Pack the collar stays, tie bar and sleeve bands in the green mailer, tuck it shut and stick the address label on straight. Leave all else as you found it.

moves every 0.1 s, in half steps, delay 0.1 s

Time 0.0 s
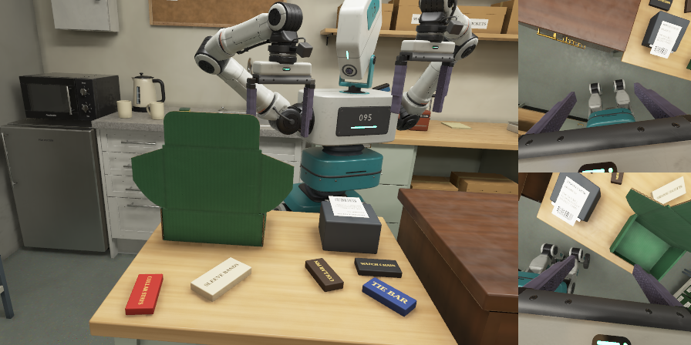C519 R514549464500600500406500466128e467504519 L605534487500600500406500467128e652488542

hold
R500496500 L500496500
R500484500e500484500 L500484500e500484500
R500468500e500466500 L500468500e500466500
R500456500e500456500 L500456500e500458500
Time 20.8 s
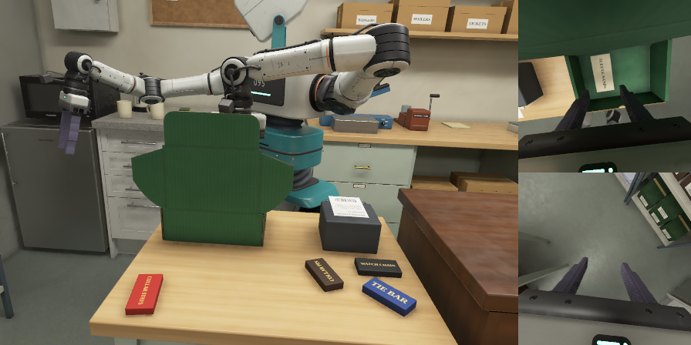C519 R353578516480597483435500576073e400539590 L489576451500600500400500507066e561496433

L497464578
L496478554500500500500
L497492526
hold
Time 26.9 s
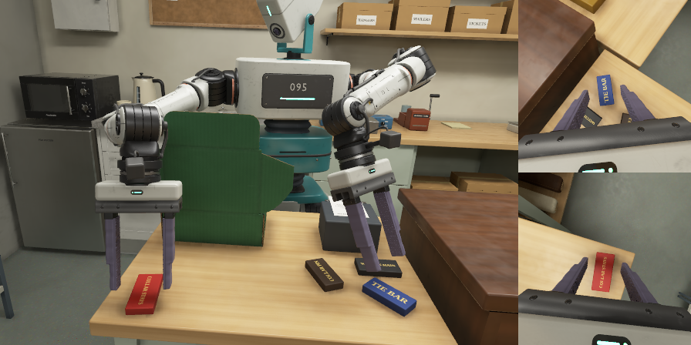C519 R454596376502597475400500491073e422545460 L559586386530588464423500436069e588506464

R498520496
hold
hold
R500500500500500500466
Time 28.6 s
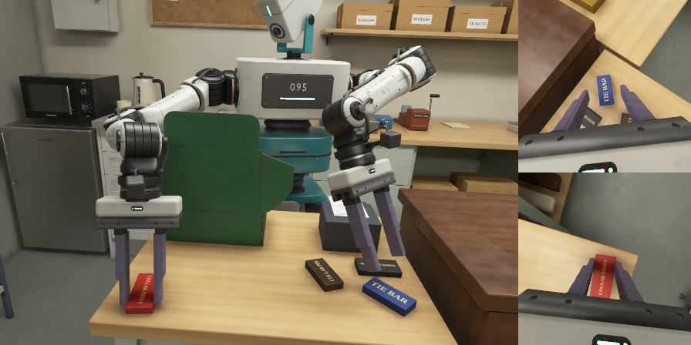C519 R454600375502597474400500491043e423547460 L559586386530588464423500436069e588506464

R504424504501500497500
R509398509 L500500500
R513384513498500496500
R519382520495500494500
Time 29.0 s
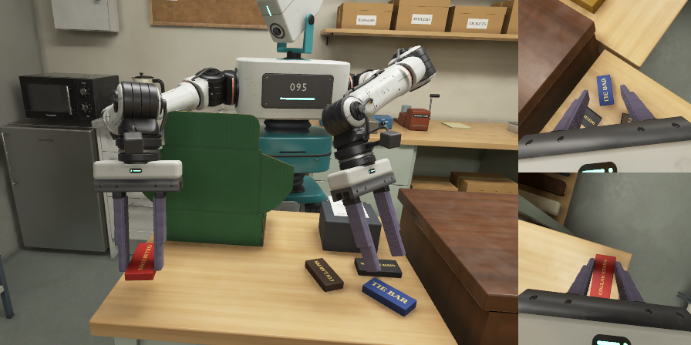C519 R456582376504597474400501491043e422540459 L559586386530588464423500436069e588506464

R522382525493500495500
R523384529493500495500e493448499
R524386535493500495500e488436506 Le500500500
R525388541496500496500e486428512
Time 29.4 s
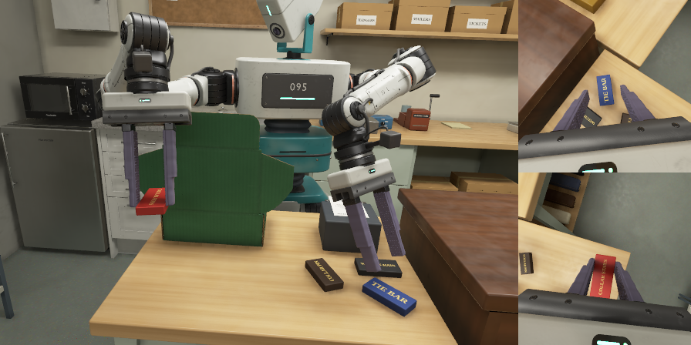C519 R460556382507595469400505491043e421530458 L559586386530589464423500436069e588506464

R524392548496500497500e488424515
R525396554498502496500e491422518
R526404565498502496500e490420525
R526410574499502498500e487418536
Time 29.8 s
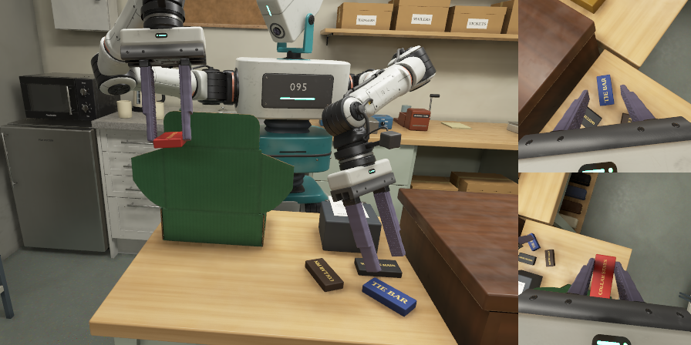C519 R466532393509593465401507492043e418514462 L559586386530589464423500436069e588506464

R524422588502502499500e486420543
R525436599504504498500e486428547
R525458608504504500500e483442551
R525480613505506502500e484454548
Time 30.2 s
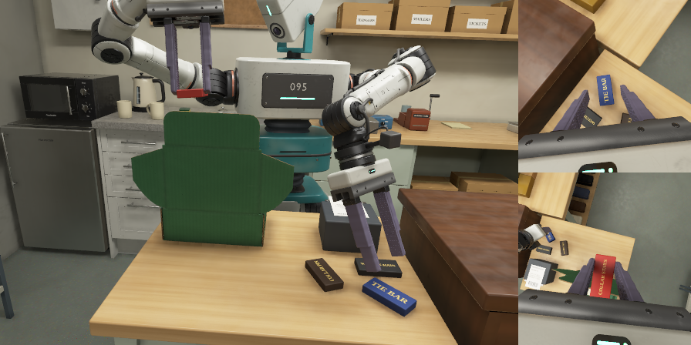C519 R472517414509593465400508495043e415497471 L559586386530589464423500436069e588506464

R526514610508508503500e484472539
R527546603511508504500e488490524
R527578580512508505500
R526600556511508504500
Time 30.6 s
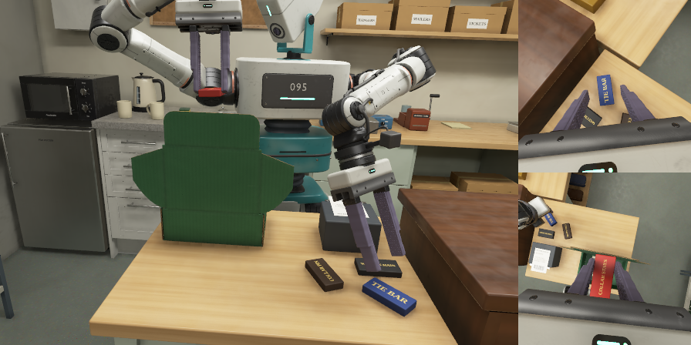C519 R477522437504595470400505502043e411490480 L559586386530589464423500436069e588506464

R527612531508506503500
R524618512505504502500e502524481
R522618495504502503500
R521616485
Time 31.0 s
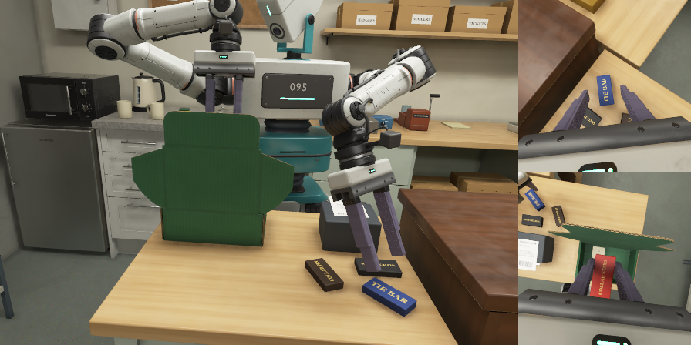C519 R482547443499597474400501506043e410495477 L559585386530588464423500436069e588506464

R520610477500500500500
R518600473498500501500
R515582477
R512560480
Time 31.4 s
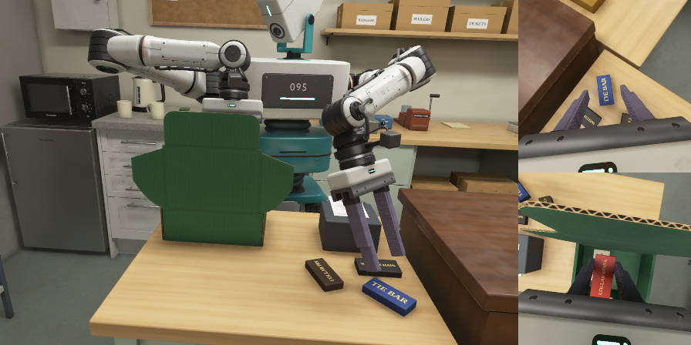C519 R486571438498597475400500507043e413503469 L559586386530588464423500436069e588506464

R507530487
hold
hold
hold
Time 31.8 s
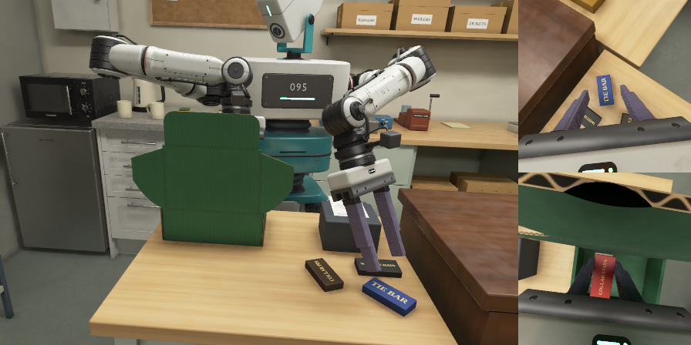C519 R488577436498597474400500507043e415506466 L559586386530588464423500436069e588506464

hold
R499516498 L504516494
R501536497 L510534488
R501562497 L514552484
R502576499 L516556483
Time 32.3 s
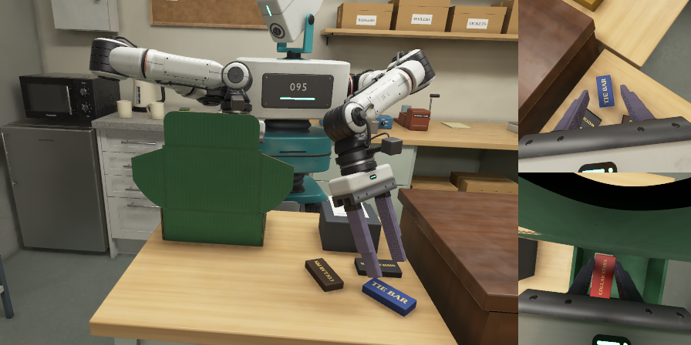C519 R488580435498597474400500507043e415508466 L560589385530589465424500436069e587509464

R501566502 L512548487
R501544502 L506534490
R500526500 L504518496
R500516500 L502506499
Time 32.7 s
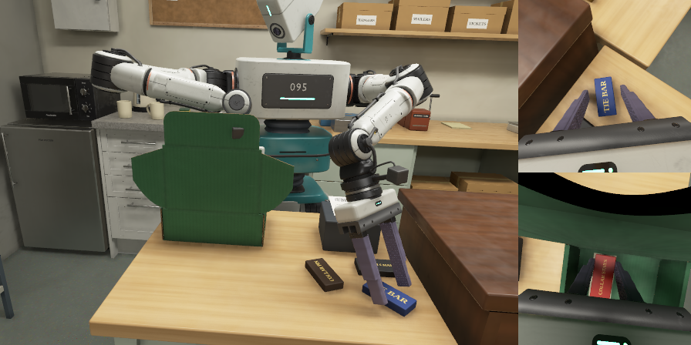C519 R488594435498597474400500507043e416514463 L563600382530589465424500436069e587516462

R500508500
hold
L500500500
R500498500500500500512 L500500500500500500465
hold
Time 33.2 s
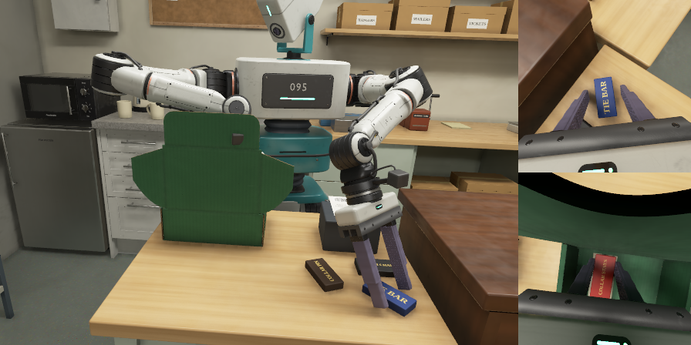C519 R488596435498597474400500507043e416515463 L563600382530588464423500436069e587517462

hold
hold
hold
hold
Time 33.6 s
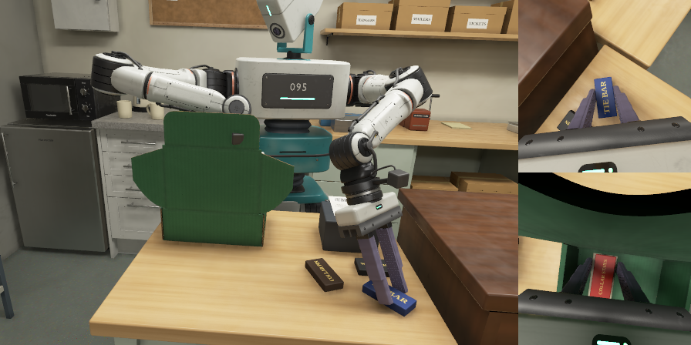C519 R488596435498597474400500507055e416515463 L563600382530588464424500436038e587517462

L500500500500500500494
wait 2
R500482500 L500480500
R500458500e499474507 L499460503e502472504
R500424500 L496452513504508500500e513460509
R499398503 L494454528508518498500
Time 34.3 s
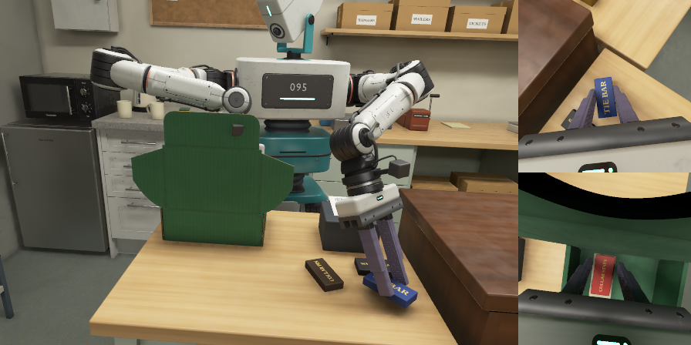C519 R488590435498597474400500507055e416512464 L563595383530589464423500436038e587514463

R497386508502498499500 L487454549515534499500
R495382516 L479454569521548501500
R490382521503504496500 L471450584521554503500
R486382521503512492500e486460534 L465448594521556503500e555452528
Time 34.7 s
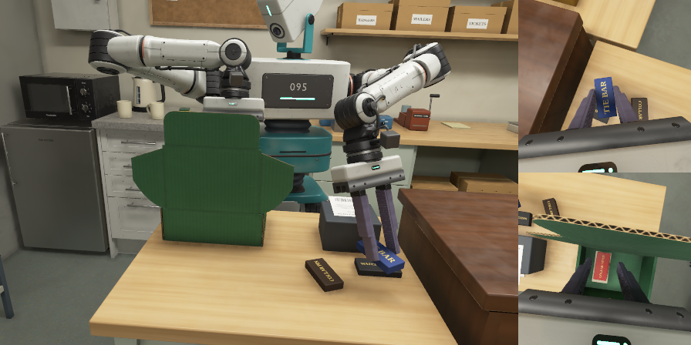C519 R487564438500597475400501506055e414503468 L559585395520592467408506462038e597504466

R479384517504526489500e489462535 L458448599520558504500e547456530
R475388513503538487500e493466530 L451450603518560504500e541468528
R470392499504546487500e495470525 L446454601515558504500e531476522
R462394483506552486529e499472521 L439458596513556504500e522482516
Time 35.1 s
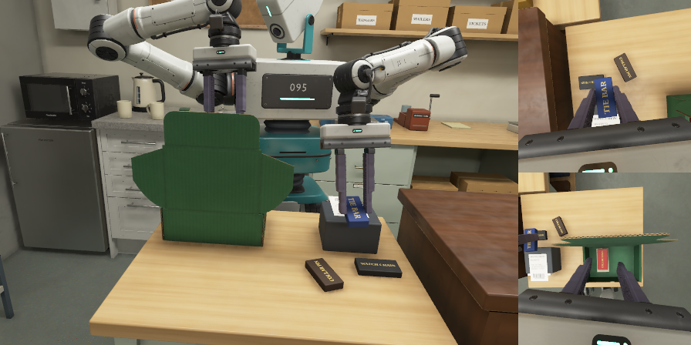C519 R482538441503597476404510528055e411495476 L549573417504596474400506506038e608495472

R452410462506554486500 L428466592513560507500e511492508
R444430439504554487500 L417474589509562509500
R439458419504552489500 L405484579505564511500
R437482406502550490500 L395496567504564512500
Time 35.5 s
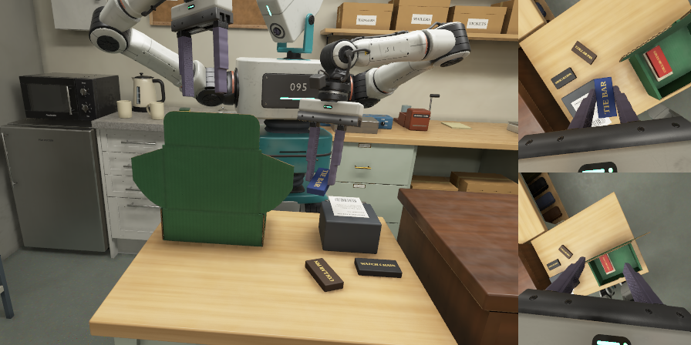C519 R471520431506598479425518564084e411491479 L533566436489598482413500550038e611492475

R436506400503548492500 L388506554502564513500e456522475
R433526399501544493500 L385512542498564514500e448528472
R433542402499542494500 L381518531495562516500e443540471
R434552405500540496500 L381522522493560517500e438548471
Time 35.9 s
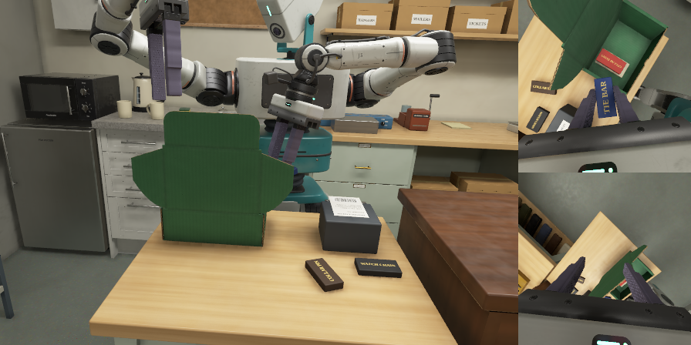C519 R457522410506598480453520586084e413492476 L508568448473596491448493585038e601497469

R435564412500536496500 L384524514492560520500e438552475
R436572418500534496500 L386524508490558521500
R435580425498530496500 L388522505487548518500
R436586431499524498500 L397520500488538515500
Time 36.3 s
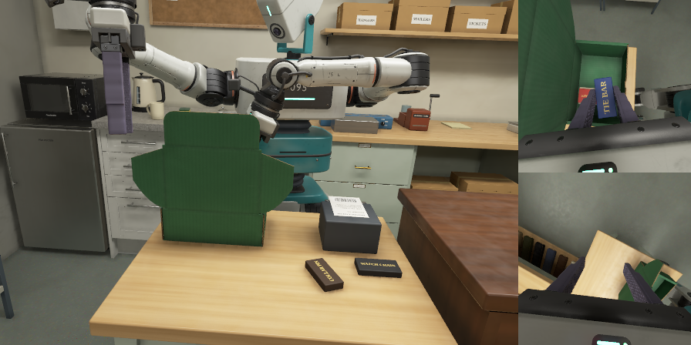C519 R443535392505598481480520596084e415497471 L483573451459591501491495599038e587508464

R439590441500516500500 L419516499492524511500
R445586449498510501500 L443508498496510506500
R457568463 L471504497
R471546479
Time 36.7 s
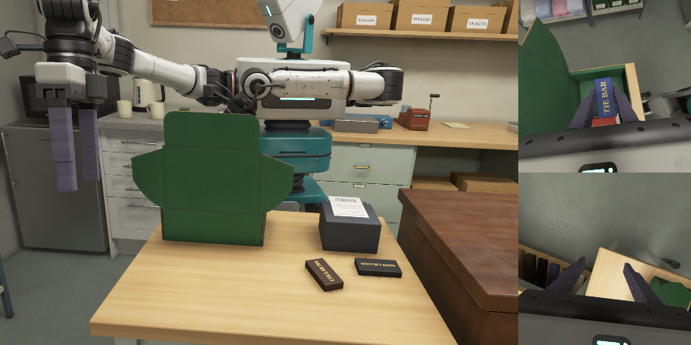C519 R431553380504598480491520598084e416505466 L466576451453588504507500600038e573516463

R487524491
hold
hold
hold
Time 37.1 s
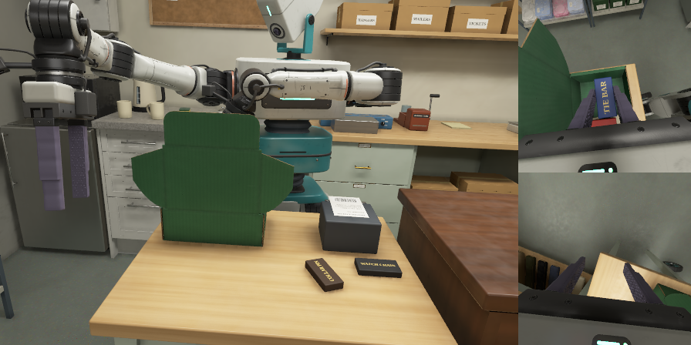C519 R428558378504598480491521597084e416507465 L466576451453588503506500600038e572517463

L499512498e498496501
L499528498e497508499
L499548498e501526497
L500568500e501534497
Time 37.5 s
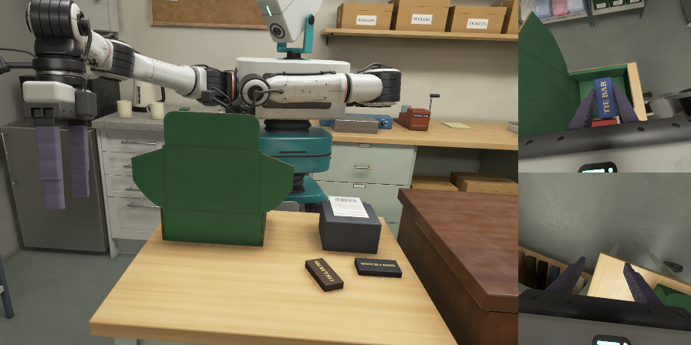C519 R428558378503598480491521597084e416507465 L466580450453588503506500600038e571517463

L500574500e496538497
L500570500e497536499
L500552500e496524500
L500532500
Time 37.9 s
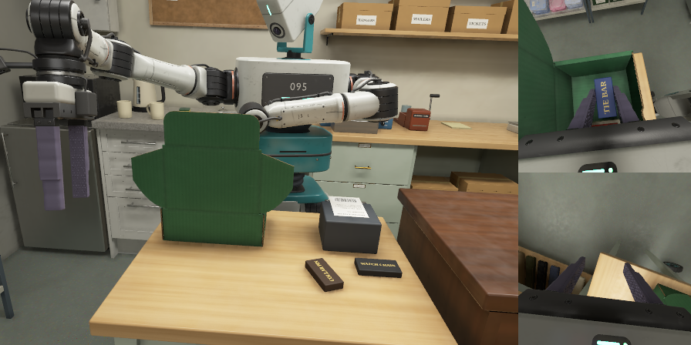C519 R428558378503598480491521597084e416507465 L466596450453588503506500600038e571525463

L500516500
R500500500 L500512500500502500512
L502506499
hold
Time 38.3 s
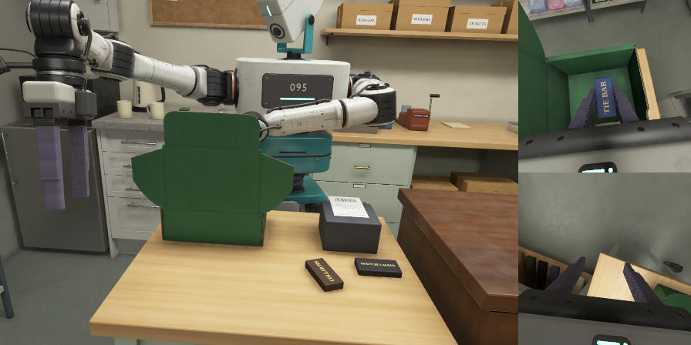C519 R428558378503598480491521597084e416507465 L466600450453588503507500600042e570528463

hold
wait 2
L500480500
L500454500
L500422500
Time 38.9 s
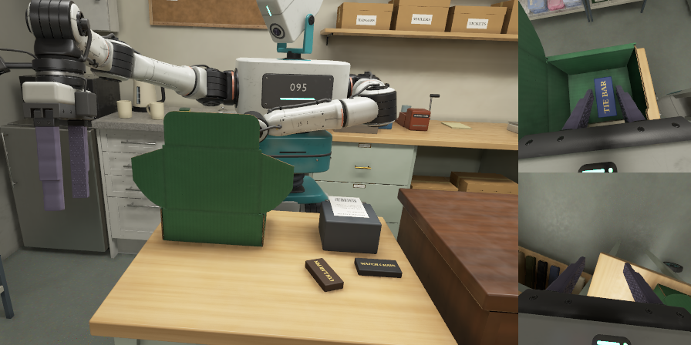C519 R428558378503598480491521597084e416507465 L466598450453588503507500600050e571527463

L501398502e501444502
L513402503
L531418504500500500525
L569440508
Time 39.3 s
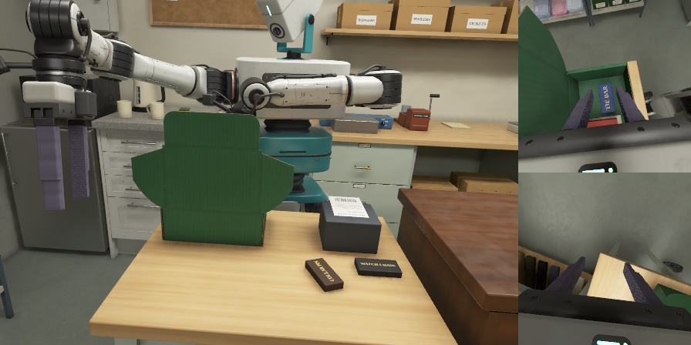C519 R428558378503598480491521597084e416507465 L467578450453588503507500600050e573517463

L601456514e604470501
L616468517
L614478517
L588488514
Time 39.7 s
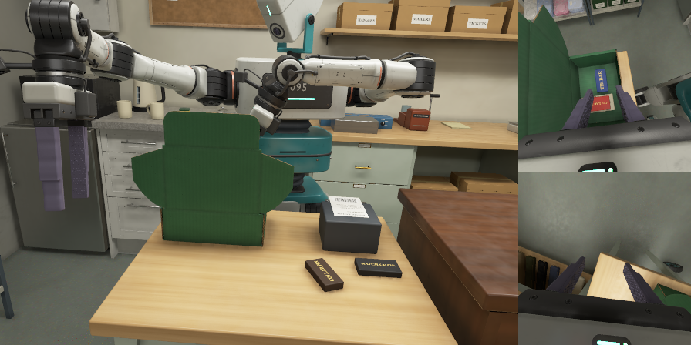C519 R428558378503598480491521597084e416507465 L487567453453588502506501600050e593510464

L558494509
L527498504
L507500501
hold
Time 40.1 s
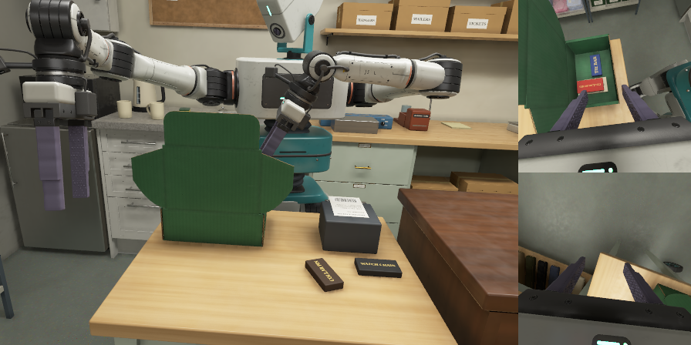C519 R428558378503598480491521597084e416507465 L501565455453588503507500600075e607511466

L500502500
hold
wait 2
B497500498
B487500491
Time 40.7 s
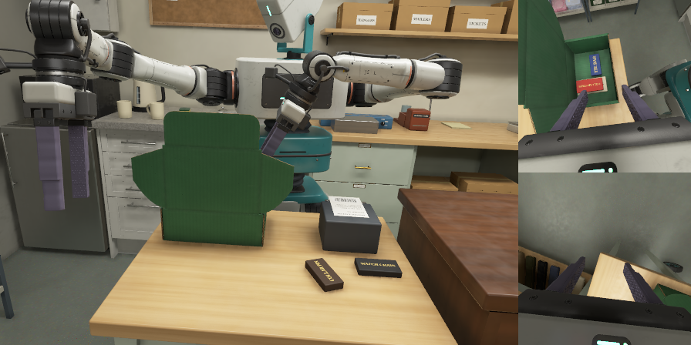C519 R428558378503598480491521597084e416507465 L501565455453588503507500600075e606511466

B472500483
B459501475
R496496506 B449502469
L499498503 B443502465
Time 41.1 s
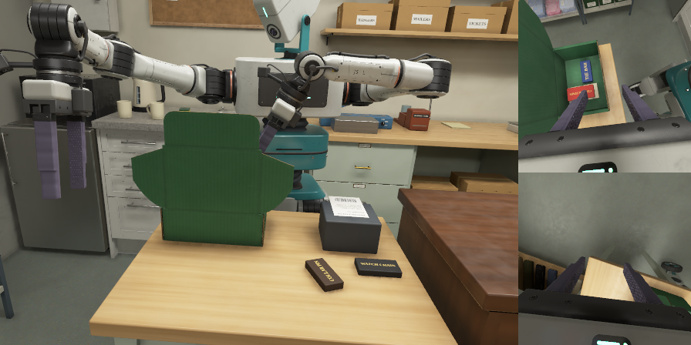C519 R419558393502598480495520598084e411507481 L495566467453588506512500599075e601511473

R499498503500502500500 B441502463
R499498503 B443502464
B449501468
B458501474
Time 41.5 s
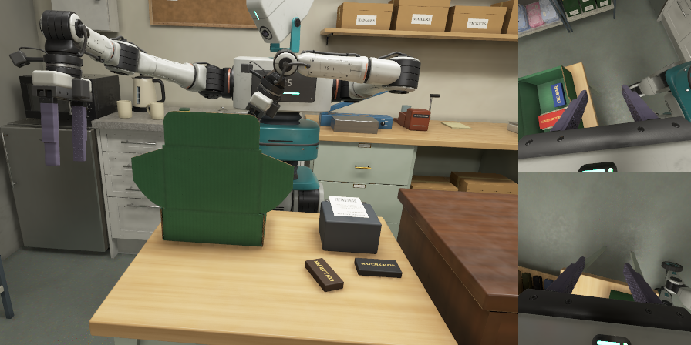C519 R400558432500598479507521598084e403507519 L485565496454588511523500597075e591511490

B469501481
R502502495 B483501489
R504502494 L503502496
hold
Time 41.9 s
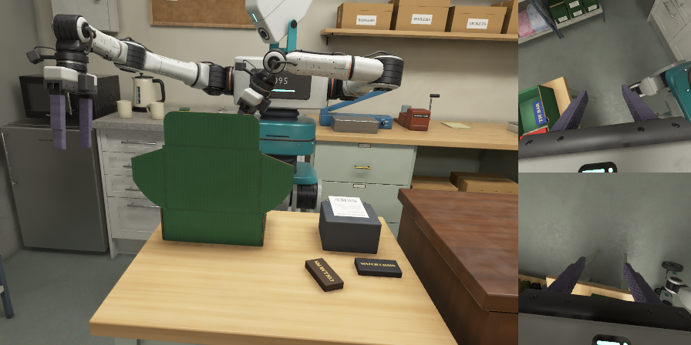C519 R393557454499598479513521597084e400507541 L480565514455588513528500596075e586511501

L500502496
R499500503
hold
hold
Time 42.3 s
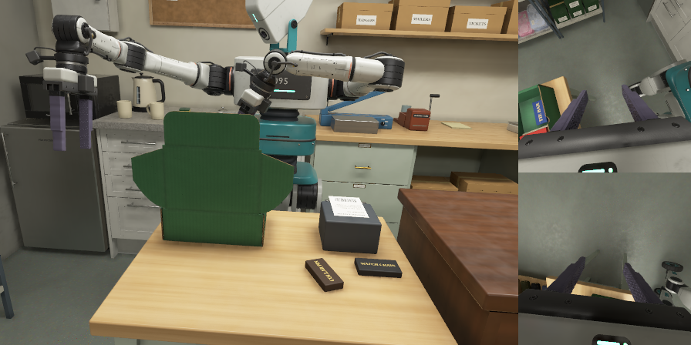C519 R393558453499598480513520597084e400507540 L481565512455588513528500596075e586511500

hold
R519500493 L513500482
R542500481 L528498461498496501500
R574500465 L548498431494490505500
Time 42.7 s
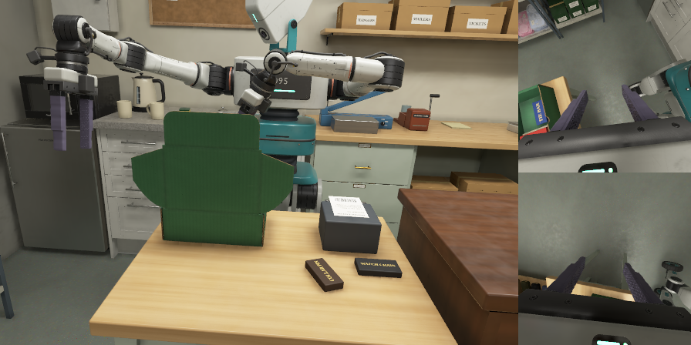C519 R394558453499598479513520597084e401507540 L482565511455588513528500596075e587511500

R598500455 L565496407490486507500
R610500451 L577496399488484508500e583508518
R604500454 L580498397490486507500
R580500464 L581498399491488505500
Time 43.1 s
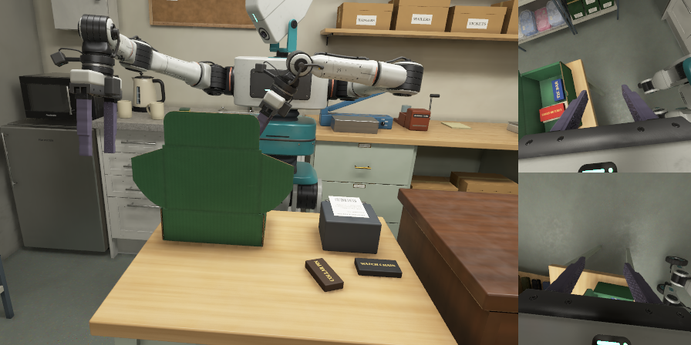C519 R414558444498598480513520597084e409506531 L495565493450586503519507598075e603514503

R553500476 L581498399491488505500
R524500490 L580498397492488506500
R505500497 L577498396494490505500e535512516
L568498392493490504500e518506509
